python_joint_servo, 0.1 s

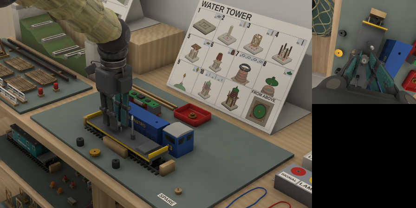R joints 141 -2 42 96 -28 -56 120, 681 144 75, -1 0 -100, 92 38 -1, 22. Torso joints 439. Camera 393 -1005 734, 29 84 -46, 94 -33 -1
arm.servo_j([2.459, -0.043, 0.726, 1.668, -0.491, -0.972, 2.097])
arm.gripper.move(0.022)
torso.move(0.439)

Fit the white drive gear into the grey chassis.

arm.servo_j([2.455, -0.047, 0.721, 1.672, -0.493, -0.961, 2.098])
arm.gripper.move(0.017)
